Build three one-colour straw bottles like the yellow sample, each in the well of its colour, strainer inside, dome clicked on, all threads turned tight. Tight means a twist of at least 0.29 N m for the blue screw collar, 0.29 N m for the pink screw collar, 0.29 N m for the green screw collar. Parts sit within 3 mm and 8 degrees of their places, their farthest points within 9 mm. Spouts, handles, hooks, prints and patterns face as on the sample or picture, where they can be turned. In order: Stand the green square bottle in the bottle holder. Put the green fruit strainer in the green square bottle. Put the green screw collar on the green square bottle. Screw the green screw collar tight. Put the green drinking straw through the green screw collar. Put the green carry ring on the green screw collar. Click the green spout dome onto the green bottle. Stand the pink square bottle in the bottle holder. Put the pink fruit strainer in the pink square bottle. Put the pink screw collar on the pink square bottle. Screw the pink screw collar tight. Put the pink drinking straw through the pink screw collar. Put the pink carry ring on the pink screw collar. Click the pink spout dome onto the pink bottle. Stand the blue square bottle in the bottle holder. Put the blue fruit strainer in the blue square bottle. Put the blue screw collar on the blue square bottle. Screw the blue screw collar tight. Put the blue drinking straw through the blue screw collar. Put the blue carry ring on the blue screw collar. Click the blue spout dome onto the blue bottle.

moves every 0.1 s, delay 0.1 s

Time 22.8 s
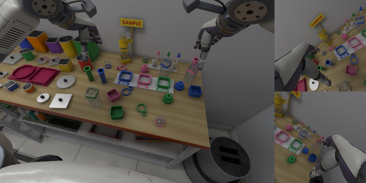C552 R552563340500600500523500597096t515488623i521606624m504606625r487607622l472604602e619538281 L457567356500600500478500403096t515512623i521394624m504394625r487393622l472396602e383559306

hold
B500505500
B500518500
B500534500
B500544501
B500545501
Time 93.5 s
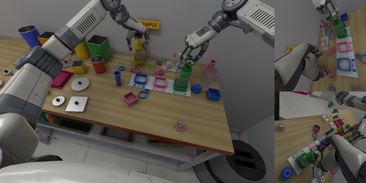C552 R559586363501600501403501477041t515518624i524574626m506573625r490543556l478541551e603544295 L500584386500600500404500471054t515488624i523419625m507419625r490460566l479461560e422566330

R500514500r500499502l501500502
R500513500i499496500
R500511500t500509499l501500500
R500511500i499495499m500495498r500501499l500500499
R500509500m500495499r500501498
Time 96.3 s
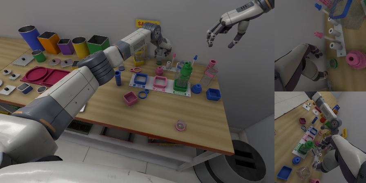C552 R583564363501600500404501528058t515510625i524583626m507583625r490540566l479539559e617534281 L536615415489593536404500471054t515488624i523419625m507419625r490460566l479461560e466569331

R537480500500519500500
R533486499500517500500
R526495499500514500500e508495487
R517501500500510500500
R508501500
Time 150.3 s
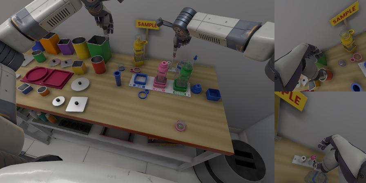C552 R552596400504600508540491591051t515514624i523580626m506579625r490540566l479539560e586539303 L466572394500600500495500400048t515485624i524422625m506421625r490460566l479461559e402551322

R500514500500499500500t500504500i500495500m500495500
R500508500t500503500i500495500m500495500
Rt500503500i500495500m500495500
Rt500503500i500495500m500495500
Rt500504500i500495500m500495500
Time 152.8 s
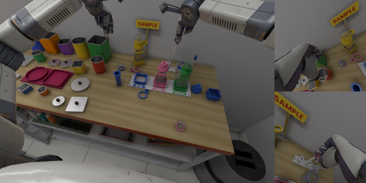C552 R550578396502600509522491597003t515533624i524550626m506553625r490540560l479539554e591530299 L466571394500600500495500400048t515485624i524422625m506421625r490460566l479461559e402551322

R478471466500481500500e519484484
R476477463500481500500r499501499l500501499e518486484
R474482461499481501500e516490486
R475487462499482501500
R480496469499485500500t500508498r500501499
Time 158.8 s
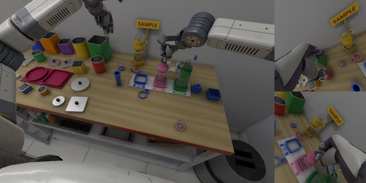C552 R532589370497600507471492596000t521543622i526551625m505547623r490543556l478542551e606536292 L466571394500600500495500400048t515485624i524422625m506421625r490460566l479461559e402551322

hold
R500501501t496511495i496491496m500497498r500499501 L506513501500498500500t500495500i500505500m500505500
R500500501t495495501i498505501m501511502r500498504l501499503 L513525502500496500500
R500499501t494477503i500522502m502527503r500498507l501497505 L521538503500494500500t500497500i500501500m500502500
R500496501500499500500t494470503i500529500m501531503r500498508l500498504 L524544504500493500500t501488498i499505499m500505498r500500499l500499499
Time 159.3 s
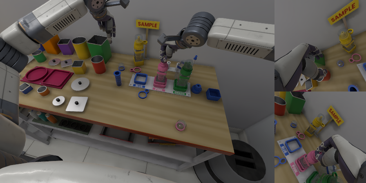C552 R532589370497600507471492596000t519541622i525555626m505553623r490542559l479541553e606536292 L469577394500600500498500400040t515481625i524426625m506426625r490460566l479461559e403553323

R501487499500498500500t497476501i499522498m502527501 L526549504500492500500t500495499i500503500m500503499r499500500l500499500
R502478495500496500500t499488500i498517496m502520500r500499503l500500502 L526549504500492500500t501488497i499507499m500507498r500500498l500500498e522518509
R507476482499490500500i496510497m502515500 L526549503500492500500t499505501i500498501m500498501r500500501l500500501e525518509
R512484467498485499500i495506498r500500501 L525547502500492500500e524518507
R516490460498482499500i494501499m503504500l500500502 L524548502500492500500
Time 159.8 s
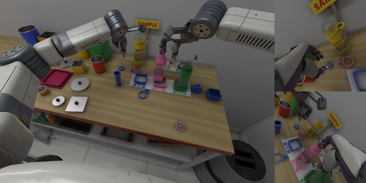C552 R534582364497600505462494592061t515512624i526588624m505588624r490540566l478539557e609533289 L483602396500600499512500401030t516474623i523429625m506429624r490460565l478461559e414562327

R517496458498481498500i494497500m503499500 L523547502501492500500
R517500458497480498500i495495501m503497501 L517543502501493500500
R515504459497481498500i495494501m504496501 L511532501500495500500
R511509468498484499500i495494501m504496501l501500501e517507480 L504518500500497500500
R507513478499488499500i495494501m504495501
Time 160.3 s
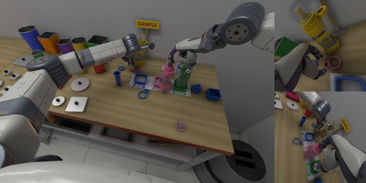C552 R542581344499600501434499575059t515512624i524586624m505587625r490540566l478539559e622535275 L491622397500600499524500403037t515479624i523427626m506427625r490460566l478461560e425572329

R504510490499494499500i495494500m504496500
Ri495495500m505497500
Ri495495500m505498499
Ri496494500 L500500500
Ri496493500m505502500
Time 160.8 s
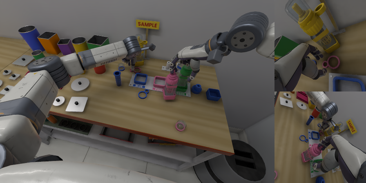C552 R543584340500600500428500570054t515512624i524584625m505579625r490540566l479539560e625537272 L491623397500600500524500403037t515479624i523427626m506427625r490460566l478461560e426573329

hold
Rm505503500
Ri495493500
Ri495494499m506503499
Ri494494499m506503499
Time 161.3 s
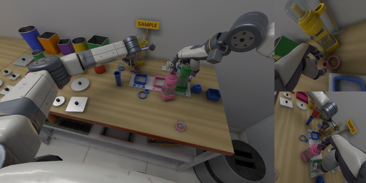C552 R543584340500600500428500570053t515512625i525582626m505580626r490540566l479539560e625537272 L491623397500600500524500403037t515479624i523427626m506427625r490460566l478461560e426573329

Ri494494499m506503499
hold
hold
Ri493494500m507502500
hold
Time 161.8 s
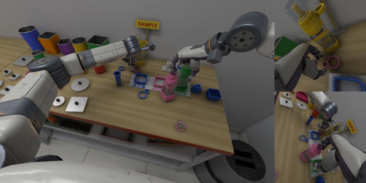C552 R543584340500600500428500570054t515512625i525581625m505581625r490540566l479539560e625537272 L491623397500600500524500403037t515479624i523427626m506427625r490460566l478461560e426573329

hold
hold
Ri492492499m507501499
hold
Rm508501499
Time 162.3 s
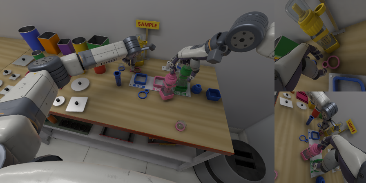C552 R543584340500600500428500570054t515512625i525582626m505582626r490540566l479539560e625537272 L491623397500600500524500403037t515479624i523427626m506427625r490460566l478461560e426573329

Rm508501499
R500499500
R499494501500502500500i491492498
R498489504501505500500
R496487509501509500500
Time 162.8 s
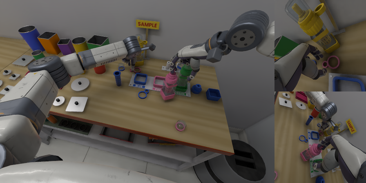C552 R543583340500600500430500571054t515512625i525581625m505581625r490540566l479539560e625537272 L491623397500600500524500403037t515479624i523427626m506427625r490460566l478461560e426573329

R494488514501512500500m509501499
R492491517501513500500
R491494519501513500500i490492499
R491495519501513500500
R491495519501514499500m510502500
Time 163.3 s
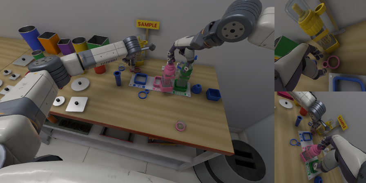C552 R540578348500600501446499584054t515512625i525581625m505581625r490540566l479539560e620532277 L491623397500600500524500403037t515479624i523427626m506427625r490460566l478461560e426573329

R491497519501514499500
R491499520501513499500e481489515
R492502520501513500500i489491499
R492504518501513500500
R494508512501511500500
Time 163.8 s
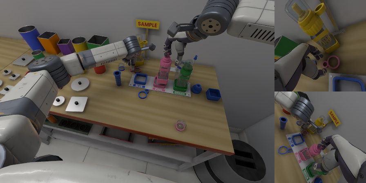C552 R535578358502600502468499595054t515512625i525582625m505582625r490540566l479539560e612527285 L491623397500600500524500403037t515479624i523427626m506427625r490460566l478461560e426573329

R497509506501508499500
R499506502501505499500m511500499
hold
Ri488490499
hold
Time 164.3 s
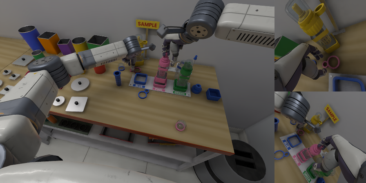C552 R534581361503600503478498597054t515512625i525582626m506582626r490540566l479539560e607527289 L491623397500600500524500403037t515479624i523427626m506427625r490460566l478461560e426573329

hold
Ri488490498
hold
R500501500500498500500m512500498
R500502501499495501500
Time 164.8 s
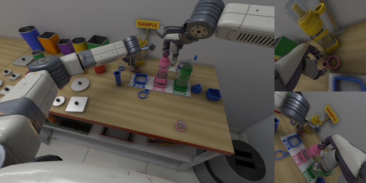C552 R534581361503600503477498597053t515512625i525581626m505581626r490540566l479539560e607527288 L491623397500600500524500403037t515479624i523427626m506427625r490460566l478461560e426573329

R500503501499495501500
R500504501
R500506500
R500509500
R500511500i488491498m513501499
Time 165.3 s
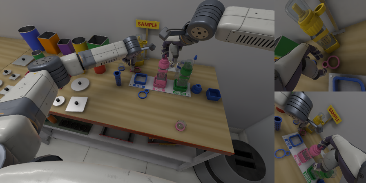C552 R534583361502600502472499596053t515512625i525581626m505580625r490540566l479539560e608529289 L491623397500600500524500403037t515479624i523427626m506427625r490460566l478461560e426573329

R500511500
R500510500m513501499
R500508500
R500505499
hold
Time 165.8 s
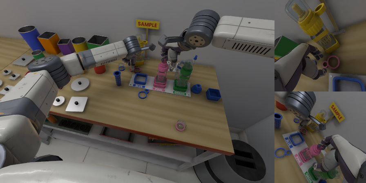C552 R534588361502600502473499596054t515512625i525581625m505581625r490540566l479539560e608532289 L491623397500600500524500403037t515479624i523427626m506427625r490460566l478461560e426573329

hold
R500501500
Rm513502499
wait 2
Ri500510500m501493500
Ri499505501m498488500
hold
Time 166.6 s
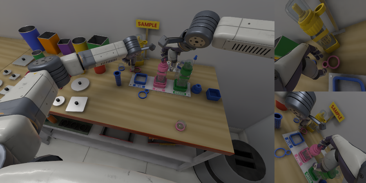C552 R534588361502600502473499596055t515512625i526583626m505582626r490540566l479539560e608532289 L491623397500600500524500403037t515479624i523427626m506427625r490460566l478461560e426573329

Ri498503501
Ri497505501m500492499
Ri497508500m500492499
Ri498512499m500492499
Ri500517498m500491499
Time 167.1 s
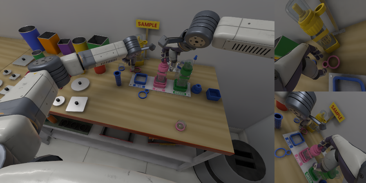C552 R534588361502600502472499596051t515512625i523584627m502573626r490540566l479539560e609532289 L491623397500600500524500403037t515479624i523427626m506427625r490460566l478461560e426573329

Ri503516497m500493499
Ri503505500m500496500
Rm500498500
Ri501499501
Ri501502500
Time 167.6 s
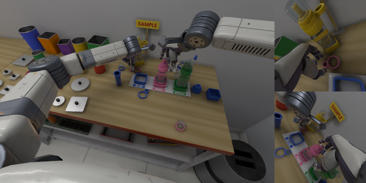C552 R534588361502600502473499596055t515512624i526601626m502563625r490540566l479539560e608532289 L491623397500600500524500403037t515479624i523427626m506427625r490460566l478461560e426573329

hold
R500493500499499500500
R500480500e499488497
R503474494500494500500i499502499e505488492
R507478482500487500500i497502499e517493483
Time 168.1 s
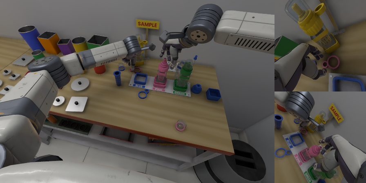C552 R534583361502600501471500596055t515512624i526601626m502563625r490540566l479539560e608530289 L491623397500600500524500403037t515479624i523427626m506427625r490460566l478461560e426573329

R512488473500482501500i496503499e524501478
R515494469499480501500i497504499
R516500468499480501500i498504499
R515505468499480501500
R512510473499482501500
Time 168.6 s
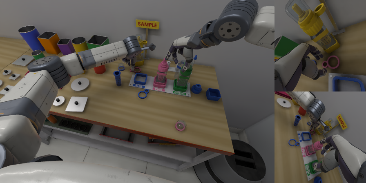C552 R540579347501600501443499582056t515512624i522603625m502563625r490540566l479539560e619531278 L491623397500600500524500403037t515479624i523427626m506427625r490460566l478461560e426573329

R508514482499485500500
R504513491499490500500
hold
hold
hold
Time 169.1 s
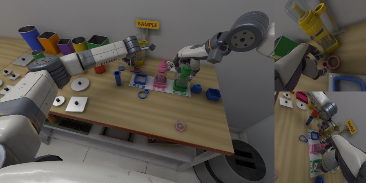C552 R543584340500600500428500570056t515512624i521603625m502563625r490540566l479539560e625537272 L491623397500600500524500403037t515479624i523427626m506427625r490460566l478461560e426573329

hold
L500508501t500496500i500505500m500505500
L499515501t501495499i500503499m500502499r500500499
L499515501t500497500i500504500m500504500r501500500
L500508501t500497500i500503500m500501500r500500499
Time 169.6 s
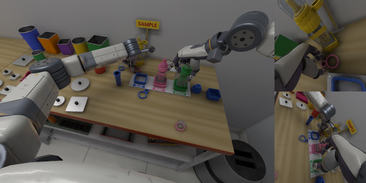C552 R543584340500600500429500570056t515512624i521603625m502563625r490540566l479539560e625537272 L491627397500600500524500403030t515475624i523430625m506430625r490460566l478461560e426574329

L500505500500499500500t500500501i500501500r500500501
L500503499m500501500
Lt500501500
L500501500
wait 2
Ri502496500m503516500 Lt500495500i500505500m500504500
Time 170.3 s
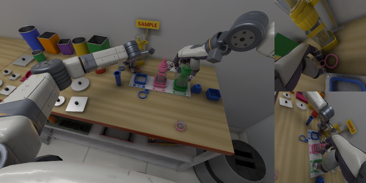C552 R543584340500600500429500570056t515512624i521603625m502563625r490540566l479539560e625537272 L491628397500600500525500403028t515475624i523432625m506432625r490460567l478461560e426576329

Ri502490500m504518500
Lt500495500i500505500m500504500
Ri501494499 Lt500499500i500501500m500504500
Ri501492499 Lm500504501
Ri500489500 Lt500498499i500502499m501500500
